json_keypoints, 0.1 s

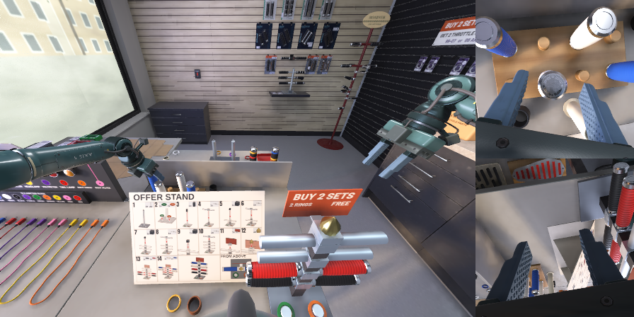R 481 -383 356, -4 37 -93, -100 -9 1, 51. L 631 364 184, 38 -13 -91, -32 -95 0, 55. Base. Head 1 34. Camera 117 2 625, 83 2 -56, 2 -100 0
{"right": {"points": [486.1, -427.2, 467.5, 516.5, -379.4, 355.9, 445.8, -385.9, 356.5]}, "left": {"points": [585.1, 379.7, 293.2, 619.0, 328.4, 183.6, 643.2, 399.0, 183.4]}, "base": [0.0, 0.0, 0.000], "head": [0.019, 0.592]}

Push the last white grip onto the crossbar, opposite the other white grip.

{"right": {"points": [486.6, -427.1, 467.3, 516.9, -379.3, 355.7, 446.2, -385.8, 356.3]}, "left": {"points": [588.3, 379.2, 261.0, 621.7, 326.7, 151.9, 646.5, 397.1, 151.1]}, "head": [0.016, 0.592]}
